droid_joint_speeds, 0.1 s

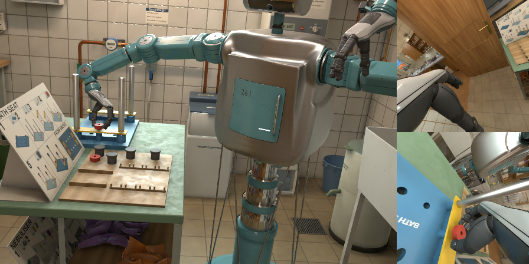R joints 69 80 -100 45 150 -87 -164, 323 -601 87, 36 10 -93, -27 96 0, 38, tips 15 20 125, 21 73 126, 4 73 125. L joints 89 76 -27 117 99 -107 27, 354 360 474, 1 0 -100, -97 26 -1, 96, tips 15 12 123, 21 -106 124, 4 -106 125. Torso joints 354. Base. Camera 1266 641 610, -75 -58 -33, -63 77 8

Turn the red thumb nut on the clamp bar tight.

[0.07, 0.08, 0.00, 0.18, -0.12, 0.12, 0.18, 0.66, 0.002, 0.052, 0.000, 0.000, -0.041, 0.000, 0.010, -0.024, 0.010, 0.00, 0.00, 0.00, 0.00, 0.00, 0.00, 0.00, 0.00, 0.000, 0.000, 0.000, 0.000, 0.000, 0.000, 0.000, 0.000, 0.000, 0.000, 0.000, 0.000, 0.00]
